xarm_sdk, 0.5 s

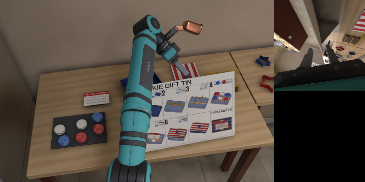R 659 -206 295, -28 -65 -71, 85 18 -50, 41. Base. Camera -118 -65 1088, 65 4 -76, 2 -100 -3
arm.set_servo_cartesian([659.0, -206.3, 295.0, -144.9, 29.7, 121.2])
arm.set_gripper_position(315)
base.move(0.0, 0.0, 0.0)

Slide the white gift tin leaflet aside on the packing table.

arm.set_servo_cartesian([639.1, -208.5, 260.2, -144.9, 29.8, 121.2])
base.move(0.1, 0.0, 0.0)
